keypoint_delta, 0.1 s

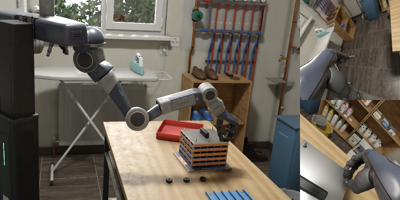R 358 606 1587, 0 100 0, 94 0 33, 15, tips 13 31 124, 26 61 125, 5 62 125, -10 43 56, -22 42 51. L -467 382 2100, 0 100 0, -67 0 -74, 96, tips 15 12 123, 21 -106 124, 4 -106 125, -13 -107 122, -28 -104 102. Base. Camera 746, 2 28 96, 100 -6 0

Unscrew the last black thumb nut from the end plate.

R501500499515501504485501499t502537481i495481492m500484492r500500500l500500500 L500500500 B500500500
